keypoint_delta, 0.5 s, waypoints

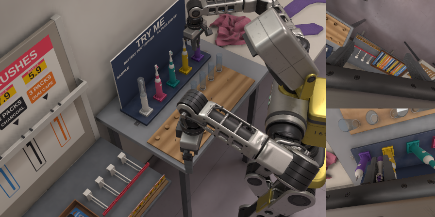R 39 1338 1436, 0 100 -1, -60 0 -80, 12. L 6 1038 683, 0 100 0, -27 0 -96, 110. Base. Camera 1514, -6 77 63, 100 8 0

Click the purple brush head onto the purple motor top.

R507487584493499491508500510 L500500500 B500500500
